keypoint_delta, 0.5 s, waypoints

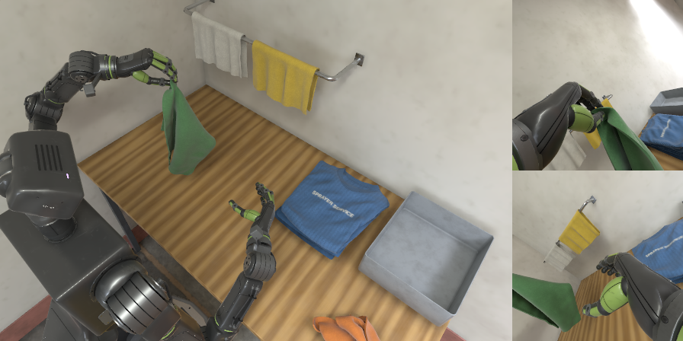R -30 817 597, -61 8 79, 79 -1 61, 80, tips 14 -1 124, 21 94 125, 4 94 125, -13 95 121, -28 94 107. L -236 574 805, 74 67 9, -66 74 -9, 0, tips 18 -45 121, 21 -61 126, 3 -59 125, -12 -53 121, -27 -55 110. Base. Camera 1924, 0 76 65, 100 0 0

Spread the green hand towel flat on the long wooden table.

R500500500503500503496500498t500501500i500500500m500500500r500500500l500501500 L500500500t502474485i499523490m501510495r500499500l500500500 B500500500
